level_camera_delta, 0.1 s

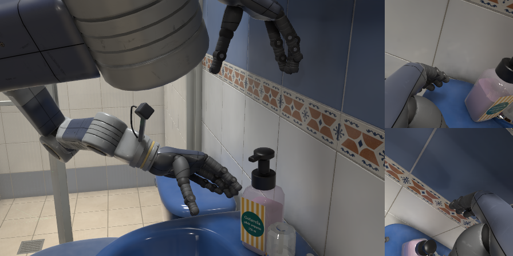R 94 83 607, 0 100 0, 98 0 20, 96, tips 15 -12 123, 21 106 124, 4 106 125, -13 107 122, -28 104 102. L 43 329 634, 57 60 -56, -72 4 -69, 96, tips 15 10 124, 21 -102 125, 4 -103 125, -12 -104 122, -28 -103 103. Camera 1203, 0 29 96, 100 0 0

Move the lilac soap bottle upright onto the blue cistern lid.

R500500500 L524512490500500500493t500494501i500503501m500502500r500504500l500503502
